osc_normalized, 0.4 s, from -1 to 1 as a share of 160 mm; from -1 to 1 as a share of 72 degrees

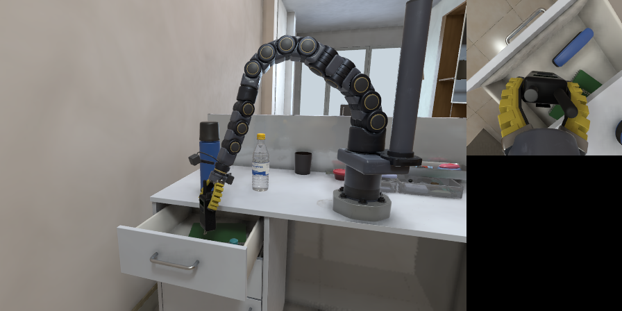R 464 30 780, 39 18 -90, 42 -91 0, 53. Camera 417 782 1072, -3 -98 -21, -100 4 0

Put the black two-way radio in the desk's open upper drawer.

[0.007, -0.005, -0.148, 0.000, 0.000, 0.000, 0.01]
